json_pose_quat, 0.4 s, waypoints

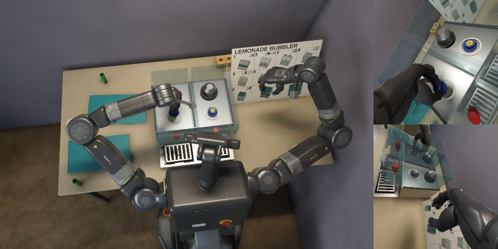R 438 -308 301, -4 -6 -100, 57 82 -7, 29, tips 15 25 124, 24 69 126, 7 69 126, -10 40 66, -22 39 59. L 433 86 220, -24 13 -96, -87 40 27, 20, tips 15 -29 125, 23 -64 125, 7 -64 126, -10 -42 57, -21 -41 52. Base. Camera -74 98 1343, 36 -5 -93, -12 -99 1
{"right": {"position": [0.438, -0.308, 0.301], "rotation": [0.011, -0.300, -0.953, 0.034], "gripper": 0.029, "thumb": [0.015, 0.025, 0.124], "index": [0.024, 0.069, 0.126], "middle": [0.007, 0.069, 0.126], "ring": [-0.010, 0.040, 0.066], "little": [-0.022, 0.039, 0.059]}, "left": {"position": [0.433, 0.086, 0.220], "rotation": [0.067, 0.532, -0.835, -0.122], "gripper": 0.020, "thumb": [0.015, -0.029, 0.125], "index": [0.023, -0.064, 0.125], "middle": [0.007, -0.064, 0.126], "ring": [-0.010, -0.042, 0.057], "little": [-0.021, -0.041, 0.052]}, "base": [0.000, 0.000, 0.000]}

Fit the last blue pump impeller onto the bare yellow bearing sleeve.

{"right": {"position": [0.438, -0.307, 0.302], "rotation": [0.011, -0.303, -0.952, 0.035], "ring": [-0.010, 0.040, 0.065], "little": [-0.021, 0.039, 0.058]}, "left": {"position": [0.430, 0.087, 0.211], "rotation": [0.068, 0.532, -0.834, -0.126], "gripper": 0.006, "thumb": [0.014, -0.035, 0.123], "index": [0.023, -0.061, 0.125], "middle": [0.007, -0.059, 0.124], "ring": [-0.010, -0.042, 0.058]}}
